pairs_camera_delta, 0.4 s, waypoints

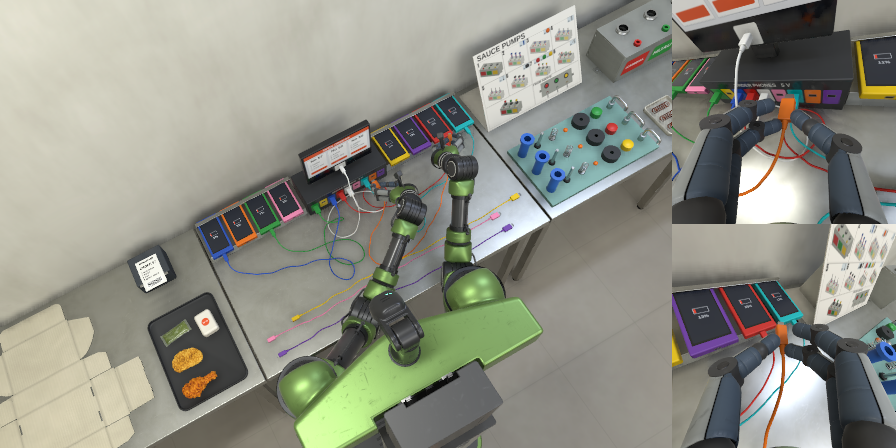R 384 -281 1970, 29 -56 78, 88 -17 -45, 8, tips 0 -13 146, 12 18 146, -12 7 142. L 147 -124 1966, -60 -25 76, 77 -42 48, 12, tips 0 16 147, 12 -18 146, -12 -9 144. Base. Camera 2608, -10 -43 -90

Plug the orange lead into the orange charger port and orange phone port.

R: position x=+0 y=+0 z=+0 grip=-8 thumb thumb_x=+0 thumb_y=+13 thumb_z=-5 index index_x=+0 index_y=+0 index_z=+0 middle middle_x=+0 middle_y=-26 middle_z=-17 | L: position x=+7 y=-9 z=+68 rotation rx=+0.4 ry=+1.7 rz=+2.5 grip=-12 thumb thumb_x=+0 thumb_y=-15 thumb_z=-5 index index_x=+0 index_y=+0 index_z=+0 middle middle_x=+0 middle_y=+27 middle_z=-18
